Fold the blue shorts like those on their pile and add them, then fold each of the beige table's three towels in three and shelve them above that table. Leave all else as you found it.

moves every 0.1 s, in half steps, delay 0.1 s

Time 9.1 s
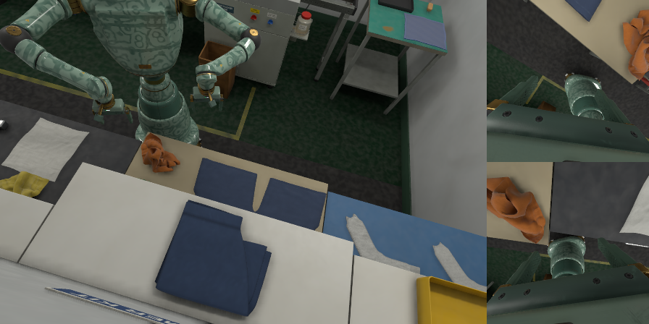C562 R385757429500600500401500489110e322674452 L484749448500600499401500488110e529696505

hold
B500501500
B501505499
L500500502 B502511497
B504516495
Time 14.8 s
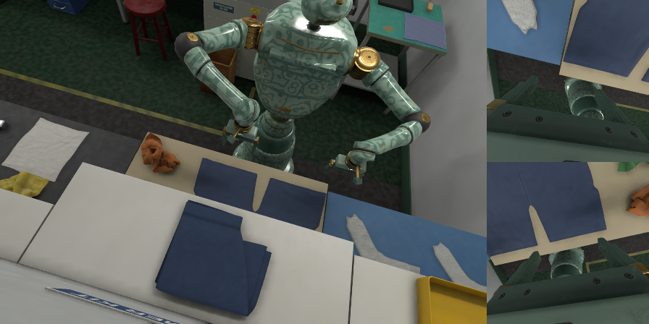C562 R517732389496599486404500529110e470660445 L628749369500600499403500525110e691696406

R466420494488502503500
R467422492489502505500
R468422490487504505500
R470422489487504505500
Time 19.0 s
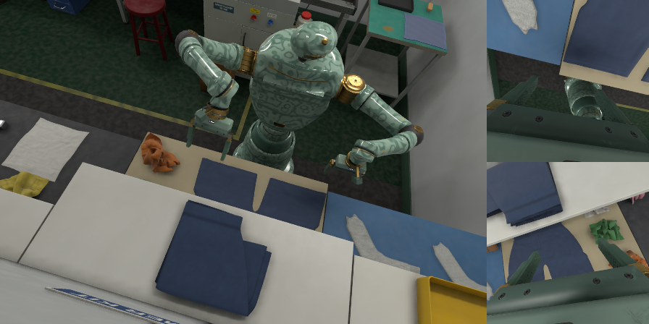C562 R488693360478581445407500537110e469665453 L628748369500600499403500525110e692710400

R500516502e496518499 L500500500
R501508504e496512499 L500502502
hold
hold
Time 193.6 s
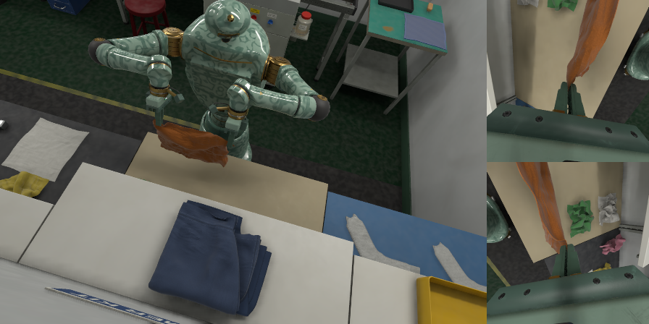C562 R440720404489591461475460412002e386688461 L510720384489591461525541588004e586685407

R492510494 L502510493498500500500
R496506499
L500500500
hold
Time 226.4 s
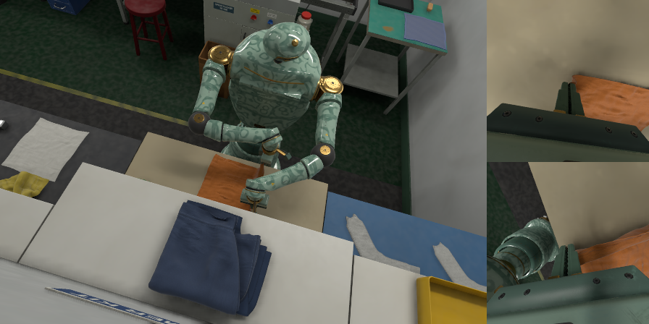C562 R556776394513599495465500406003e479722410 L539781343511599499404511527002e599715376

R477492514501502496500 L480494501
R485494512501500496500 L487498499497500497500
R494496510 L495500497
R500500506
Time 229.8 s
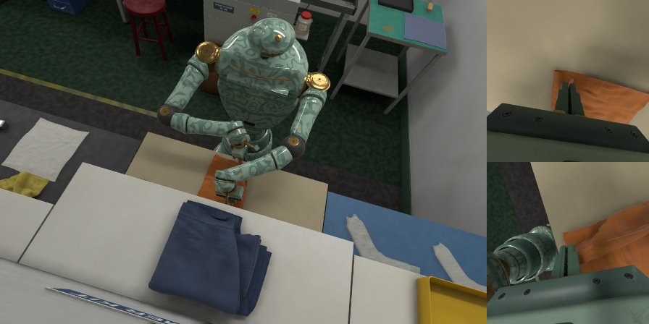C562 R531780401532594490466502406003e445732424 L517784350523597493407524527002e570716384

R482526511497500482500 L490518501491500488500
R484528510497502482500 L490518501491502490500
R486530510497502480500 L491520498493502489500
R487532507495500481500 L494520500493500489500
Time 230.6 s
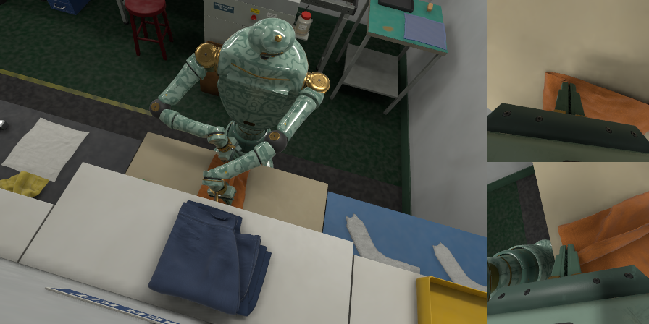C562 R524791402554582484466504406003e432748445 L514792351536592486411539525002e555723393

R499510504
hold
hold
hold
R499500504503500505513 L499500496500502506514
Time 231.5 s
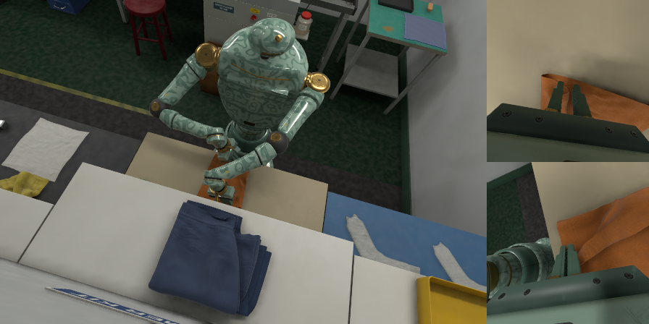C562 R523792403551585486465506406002e431748445 L512793351531594485409533525018e557723392

R455496511511508518511 L454502516504500522500
R457496511511510518500 L458502515504502522500
R465494509511514518500 L466500513503502520505
R475488506512520515500 L480494509502500516500
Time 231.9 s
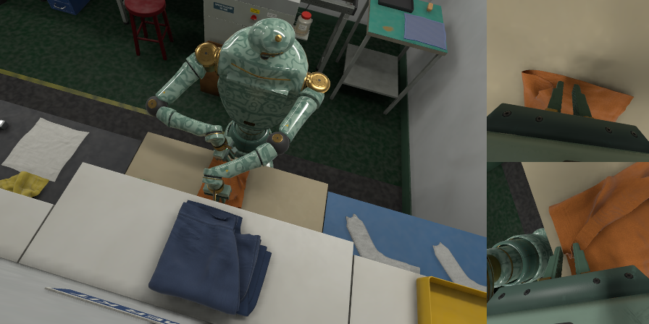C562 R514792405540591489459507409021e429743444 L503794354516598488405518527018e558723391

R481484505512526514505 L487488507501500512506
R482478503512528514500 L489480507501500510500
R485476504514528513500 L493474504501500510503
R488474503514530513500 L493472504501500510500
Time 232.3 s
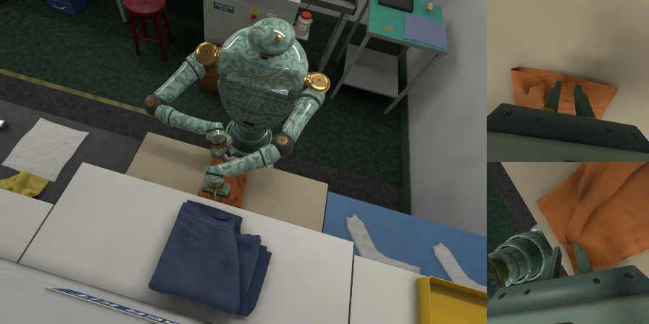C562 R509789406528596491442510419026e428736440 L500791355506599489404509527025e562722389

R488474503513530511504 L495474505501500510500e519480487
R489476505511530510500 L495476505500500508500e516480490
R489478505509530510500 L495478505501500506503
R491480504508532508500 L495480505501500504500
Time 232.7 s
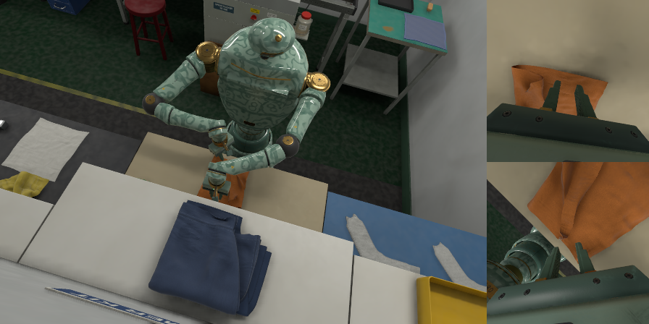C562 R507783407519598495425511435030e429729436 L498786356499599489404502527028e566718386

R490480502505534505500 L497482503
R490482502505534505500e500480494 L499482502498500500500
R488482503505534505504 L497482505
R490482502503532505500 L497482503
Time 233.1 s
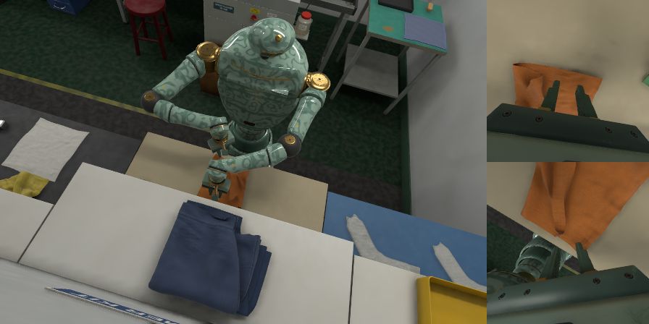C562 R504779407513599496411509456030e430723434 L497782357497599489404500527031e567716386

R491482504503532505500 L497482503498500500503
R491482504505534505500 L497484505
R491484504505534505500 L499484504
R493484504505532505500 L499484502
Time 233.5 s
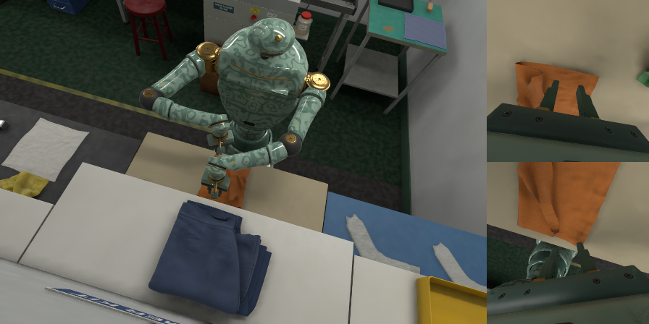C562 R502776408508600496402507479034e430717433 L496778357497599487404500527034e567714385

R493484504503532505503 L499484502
R492486502503534505500 L499484502498500500500
R493486504505534505500 L499486504498500500503
R495488503505530505500 L499488502
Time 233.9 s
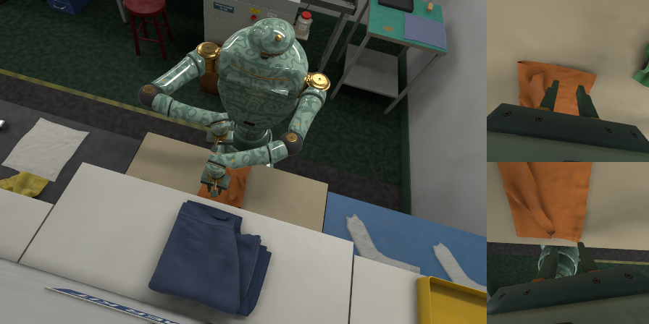C562 R501773408504600498400504505037e430711432 L496775358497599487404500527034e567712385

R497490503503524503500 L499490502
R496492501503520503500 L500492502
R497496503502514501500 L500494502
L500496500498500500500
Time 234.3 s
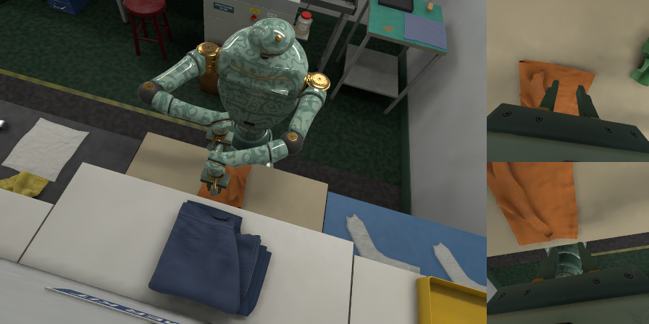C562 R499770409500600501403500524037e431706431 L496773358497599487404500527035e567711385

R500498500500502500500
R500498500 L500498502
hold
hold
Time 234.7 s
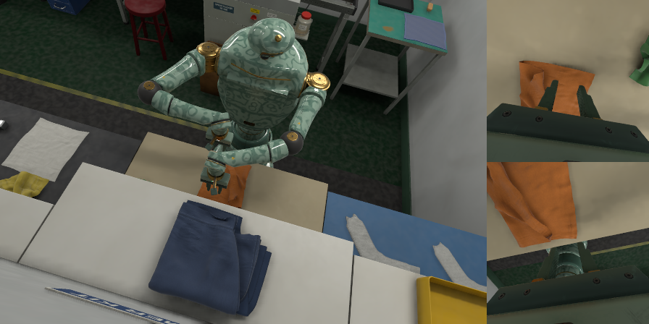C562 R499770409500600501404500527037e431706431 L496773358497599486404500527037e567711385

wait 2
R500500502500498500500 L502498500500508500500
R500500502500496500500e500508500 L504498499502516500500
R500500502498496500500e498510500 L504500499502522500500
R499500502498494500500 L504500499502528500500
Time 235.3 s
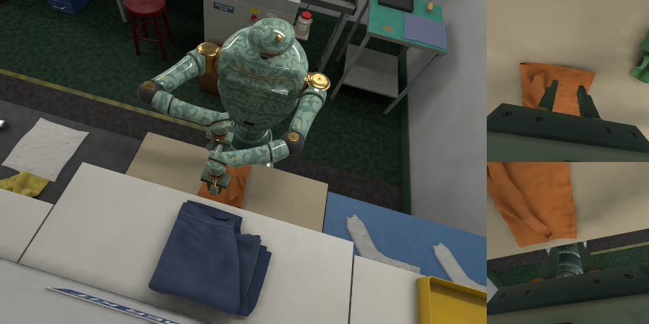C562 R499770409500600501403500526037e431707431 L496773358496599487405500533037e568711385

R499502502500492500500 L504498499501534498500
R500502502500492500500 L506498499501536498500
R500502502500494500500 L506500499502538500500
R499502502500492500500 L504498499502538500500
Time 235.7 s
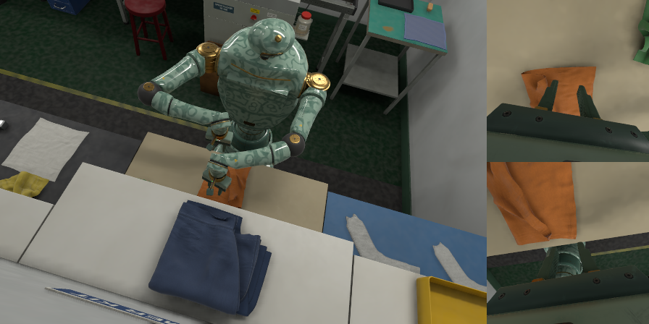C562 R499771409500600500402500521037e431708431 L497773358494599489416501554037e569713384

R499502502500492500500 L502498500502536500500
R499502504498492500500 L502498500502536500500
R501502504498492500500 L502500500500536498500
R500502502500492500500 L502498500500538498500
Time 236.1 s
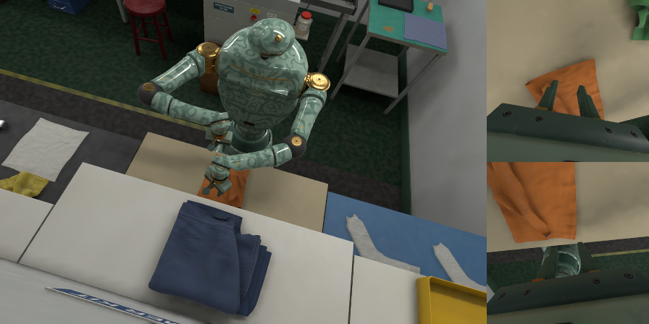C562 R499771409500600500401500515037e430709432 L498773357492599493434500575037e571715384

R499502502500494500500 L500498500502538500500
R499502502500494500500 L500500500502536500500
R499502504500492500500 L500500500502536500500
R499502502500492500500 L500498500501538498500
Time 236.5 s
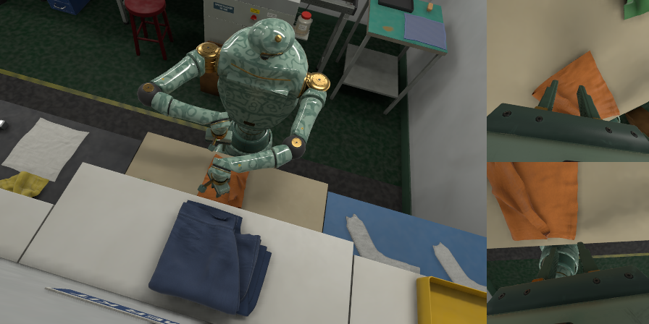C562 R498772410500600500401500510037e430710432 L498773357491600496457500590037e571717384

R499504502500492500500 L500498500501536498500
R499504502500492500500 L499500502500536498500
R499502504498494500500 L498500500500536498500
R500502502498494500497 L498500500499538496497e487498507
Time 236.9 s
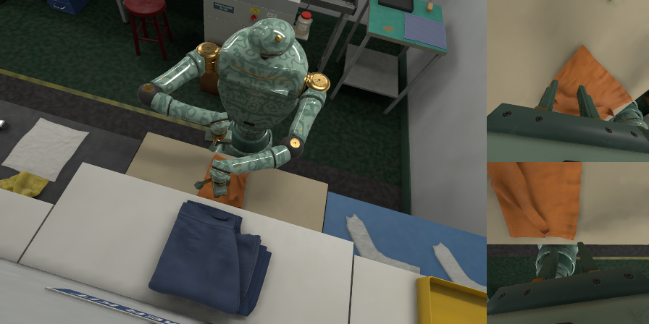C562 R498773410500600500400500504037e430711432 L498773357492600499483500599037e569718384

R499504502500492500497 L496500501499538496500
R499504502500492500500 L494500501497536497500
R499504504500492500500 L494502500498536499500
R499504504500492502500 L494502500500536498500
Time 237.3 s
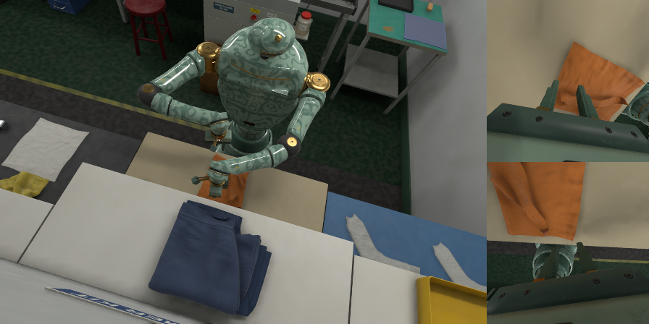C562 R498774411500600499400500498034e429712433 L497773357494600500511501599034e566718386

R499504502500494502500 L492502502499536496500
R499504502500494500500 L492502502499538496500
R499504504500492500500 L492502500500538498500
R501502504500492500500 L492504500498536499500
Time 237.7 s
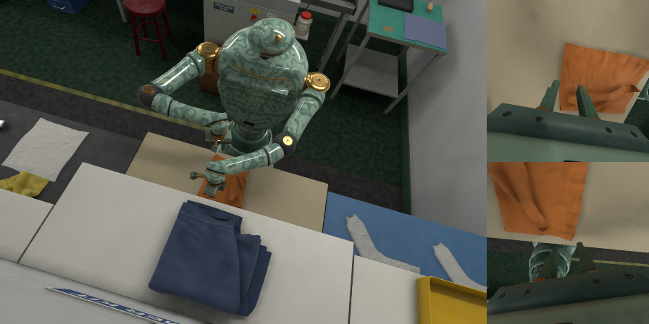C562 R497775411500600500400500493034e429713433 L495774357497600501538500592034e562719388

R500504502500492500500 L492504502497536497500
R500504502500492500500 L493502504499536496500
R500504502500494500500 L490502502499536496500
R500504502500494500500 L492504502497538497500
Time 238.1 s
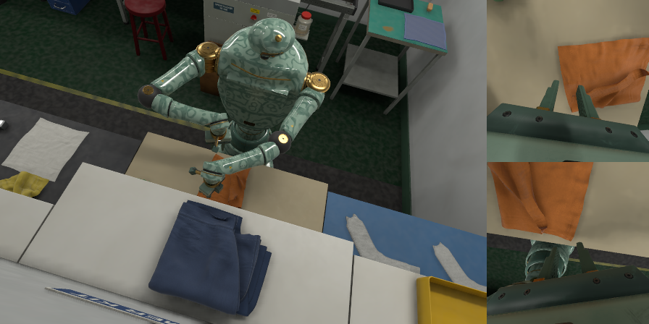C562 R497776411500600500401499487034e429714433 L493775357499600501562500578034e558719391

R500504502500494500500 L492504502494538500500
R500504502500494500500 L492502502492536500500
R502504501500494500500 L492502502491536498500
R500504502500494500500 L490504502493536498500
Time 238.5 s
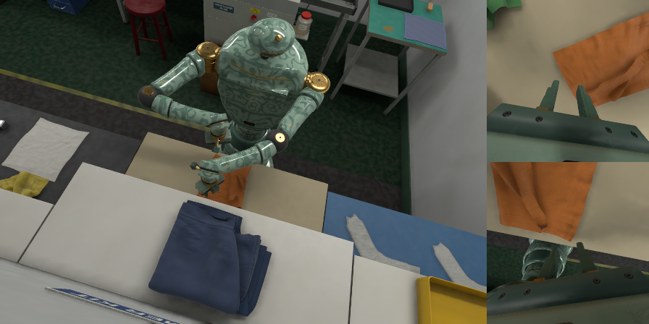C562 R497777412500600500402500483034e429715433 L492776357500600497581501558034e556720393

R500506502500494500500 L488504503493536498500
R500506502500494500500 L486504503491536498500
R500506502500494500500 L488506503491536498500
R500504502500494500500 L488506503494536500497e500500500
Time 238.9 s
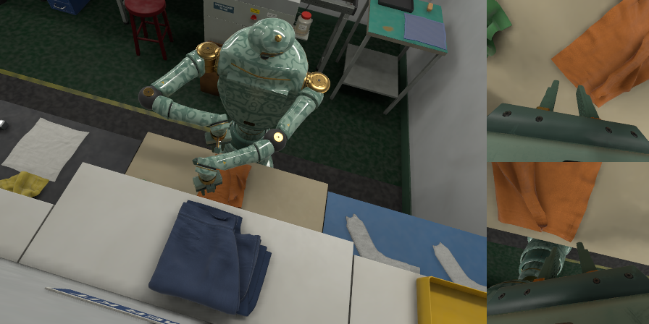C562 R497778412500600500402500478034e429716433 L489777358501600491594502534034e554721394

R500504502500494500500 L488506503494536500497
R500506502500494500500 L490504501491536498500
R500506502500494500500 L490506502491536498500
R500504500498494500500 L488506503493536498500
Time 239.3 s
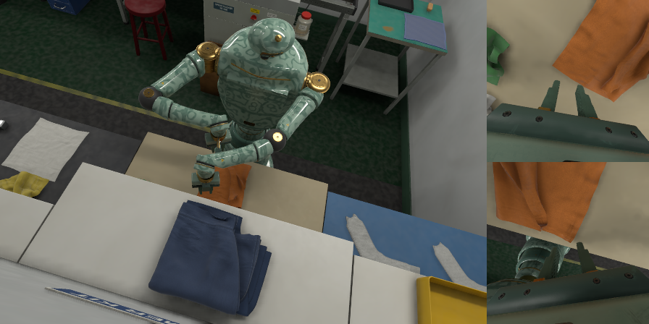C562 R497780412500600500403500474034e429717433 L487778358499599486600502507031e554722394

R502504500498494500500 L490506502494536500500
R500506502500494500497 L490506502494536500500
R500506502500494500500 L492506500492536500500
R500506500500494500497 L490506502492536502500
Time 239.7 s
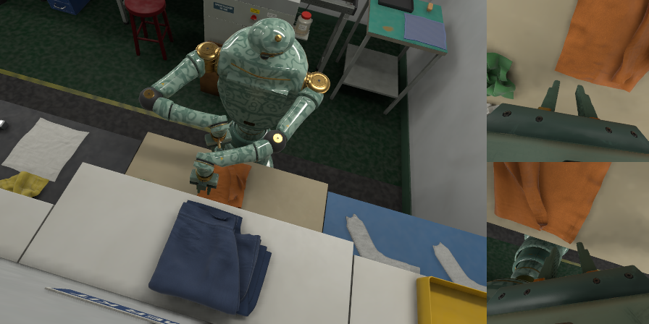C562 R498781412500600500405499469034e429718433 L484780358495598482598501480031e555724394

R500504500500492500497 L492506502493536504500
R502504500500492500500 L492506502493536506500
R502504501500494500500 L492506502493536506500
R500506502500494500500 L492508502495536505500
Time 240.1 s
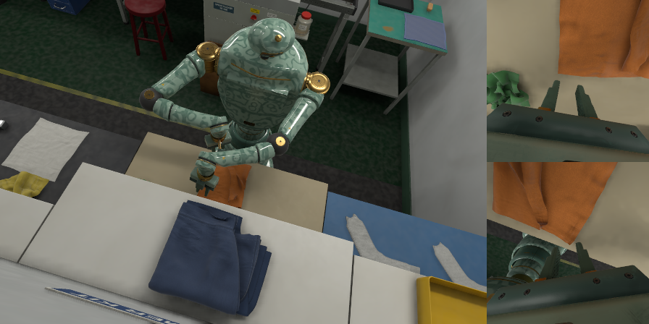C562 R497782412500600500407500464031e429720434 L482781358488597478589501455031e558726392

R500506502500494500500 L492508500495536505500e520506491
R500506500500494500500 L492506500493536506500
R500504500500494500500 L494506500493536506500
R500504502500494500500 L492506502493536506500
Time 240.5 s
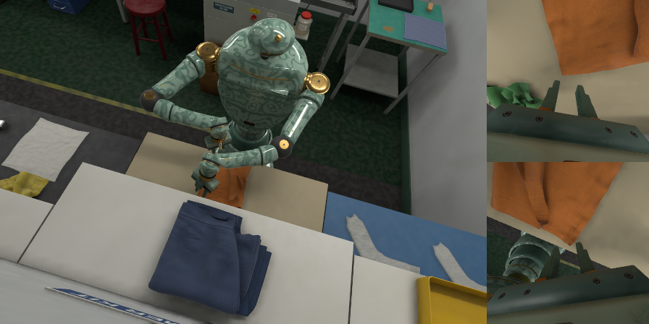C562 R498784412500600500408500460031e429721434 L481783358478595478574502432031e562728390

R500504502500494500500 L494506501495532505500
R500504500500494500500 L494506501495528505500
R500502500 L498504500497522503500
R500502500500498500500 L500504500497514503500
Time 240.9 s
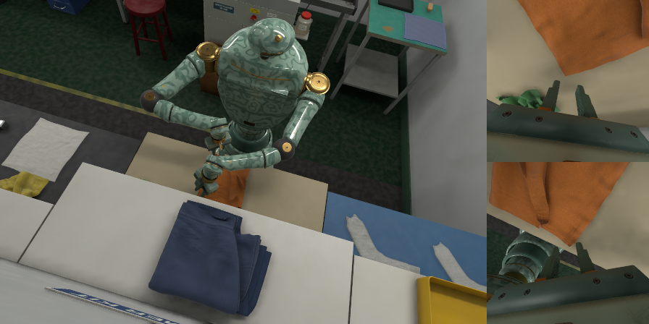C562 R497785412500600500410500456031e429722434 L479785358470593481555501417031e565731389

L499502502499508502500
R500500502
hold
hold
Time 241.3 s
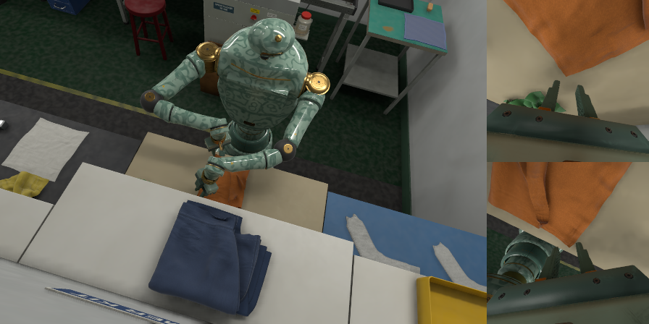C562 R497785412500600500411500455031e429722434 L479785358467593482549500413031e566732389

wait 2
R502504500 L500504502
R502510500e502516501 L501510504501500498500
R503516497 L500518506
R501522498 L500520506501498496500
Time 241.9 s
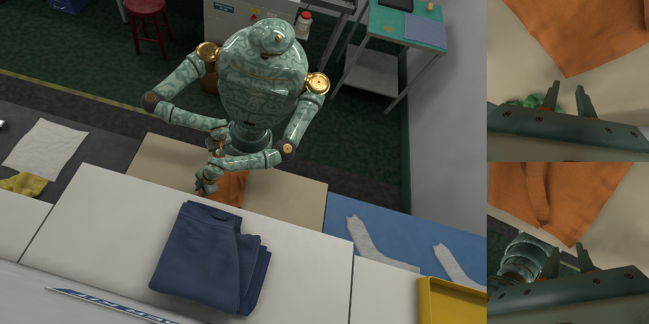C562 R498787412500600500411500455031e430724434 L479787359468593482549500413031e566732389

R501526498 L499522504501498496500
R502526500 L500524502
R502524500 L500522502
R500520500 L500518502
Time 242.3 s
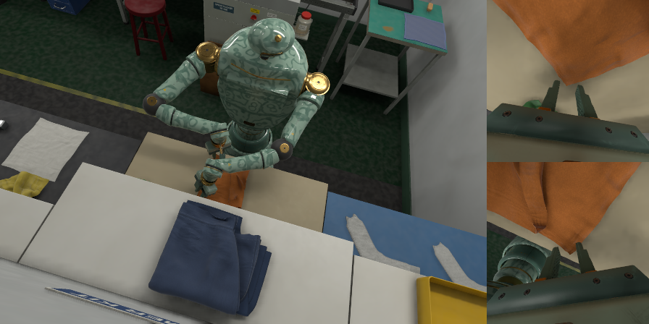C562 R498792411500600500411500455031e430728434 L479792359470594483550500413031e564734391

R500516500 L500512502
R500510502 L500508500
R500504502498500500500 L500504500
hold
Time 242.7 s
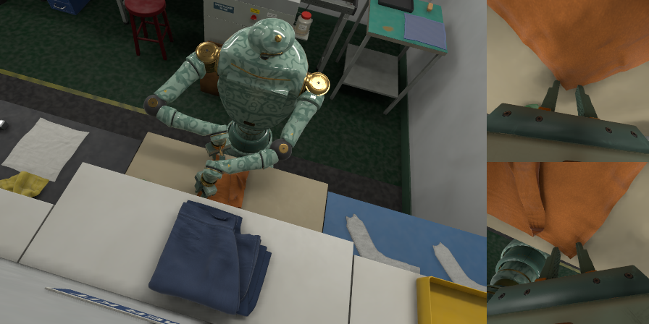C562 R498796411500600500411500455031e431731435 L479795359470594483550500413031e564736392

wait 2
R500500500
R500502500 L500500500
L500502500
R500502500 L498504500
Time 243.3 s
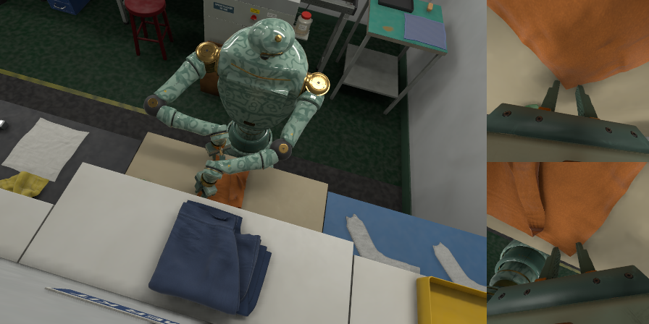C562 R498796411500600500411499455031e431731435 L479795359470594483550500413031e563736392

R502502500
R502502501 L500502500
R500502502 L500504500
R500504502
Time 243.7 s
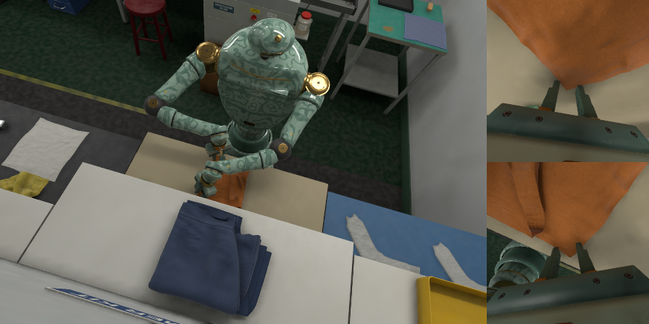C562 R498796411500600500411499455031e431731435 L478796359470594483550500413031e563736392

L500502500
hold
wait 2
R500502500
L498504500
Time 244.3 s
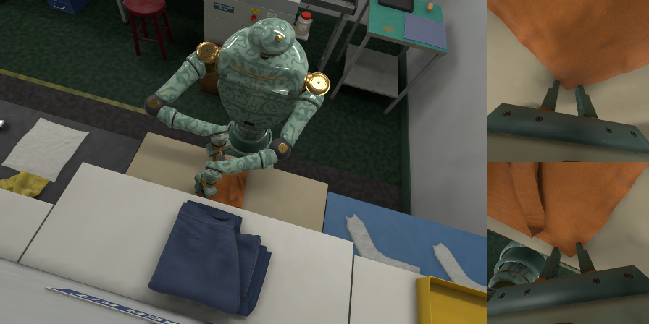C562 R498797411500600500411499455031e431732435 L478796359470594483550500413031e563736393

R500502500
R500502500 L500502500
hold
hold
hold
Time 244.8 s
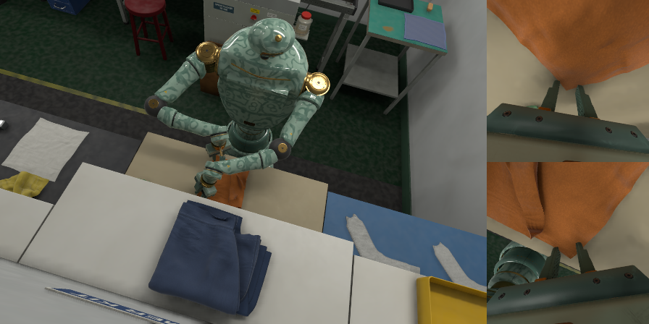C562 R498798411500600499411499455031e431732435 L478796359470594483550500413031e563736393

hold
R500502500
L498504500
hold
hold
L500502500
R500504500
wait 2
R500502500500500500493 L498502500502500500493
hold
L500504500
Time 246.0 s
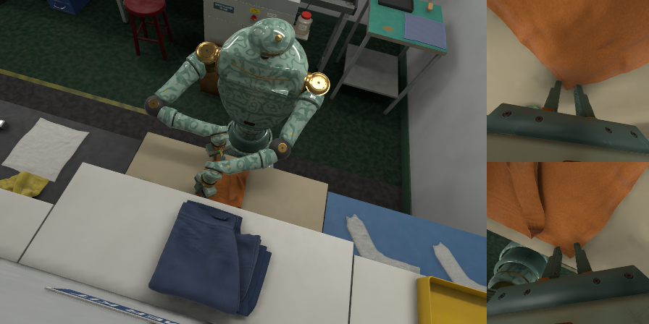C562 R498798411500600499411499455025e431732435 L478796359470594484550500413025e562736393

hold
R500502500500500500494 L500502500500500500493
hold
L498504500
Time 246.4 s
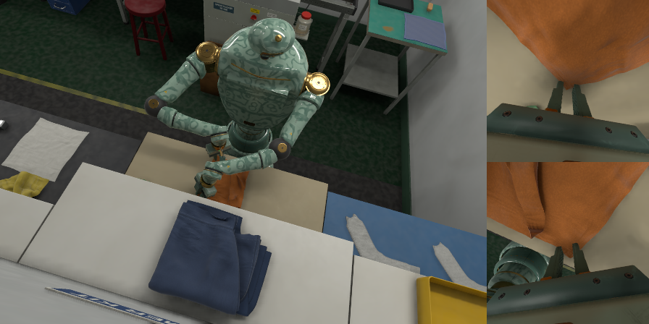C562 R498798411500600499411499455019e431732435 L478796359470594483550500413018e562736393

hold
R498504500500500500492 L500504502500500500493
hold
R500502500
hold
R498502500500502500496 L500504500500500500496
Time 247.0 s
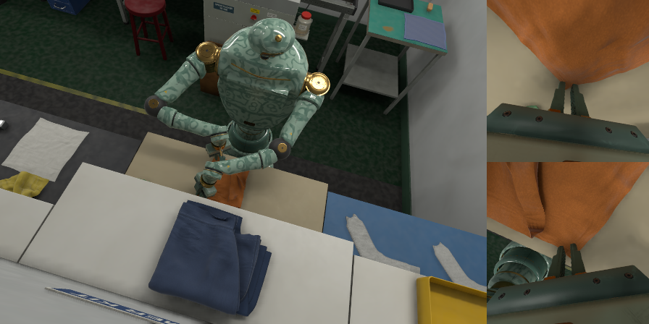C562 R498798411500600499411499455011e431732435 L478796359470594483550500413012e562736393

hold
R500502500500500500500
hold
R500504500500500500495 L500504500500500500495
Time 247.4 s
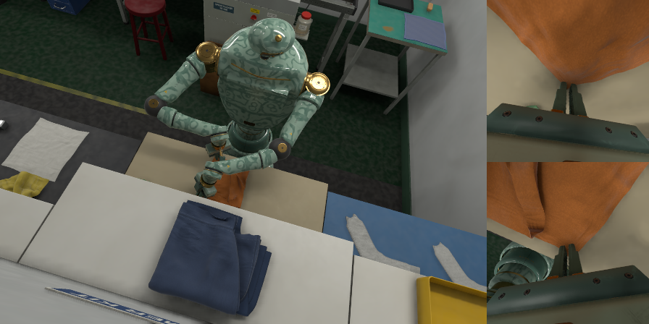C562 R498798411500600499410499456005e431732435 L478796359470594483549500413007e562736393

hold
R500502502
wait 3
L500502502
hold
L500504500
hold
